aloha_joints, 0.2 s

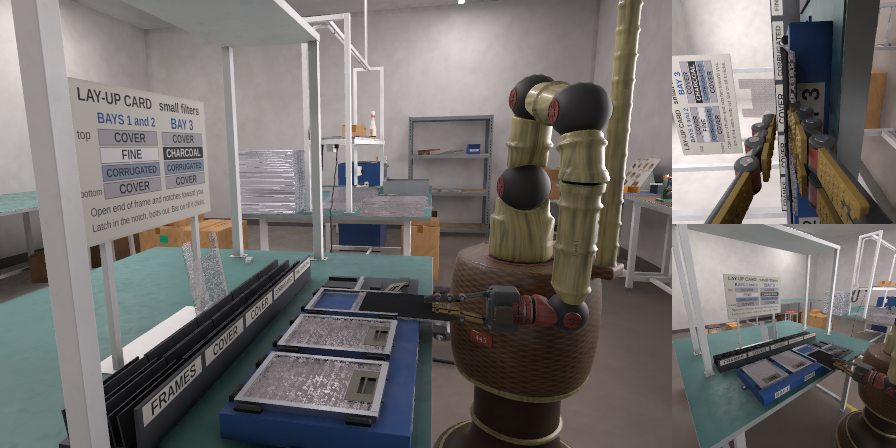R joints -49 10 81 93 -80 89 94, 385 -10 798, 62 -78 0, -1 0 -100, 15. Torso joints 111. Base. Camera 1150 582 1152, -63 -76 -17, -77 64 -2
[-0.847, 0.173, 1.418, 1.621, -1.395, 1.554, 1.640, 0.12, 0.111, 0.000, 0.000, 0.000]

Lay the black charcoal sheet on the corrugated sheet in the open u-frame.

[-0.858, 0.170, 1.417, 1.624, -1.385, 1.553, 1.639, 0.12, 0.111, 0.000, 0.000, 0.000]
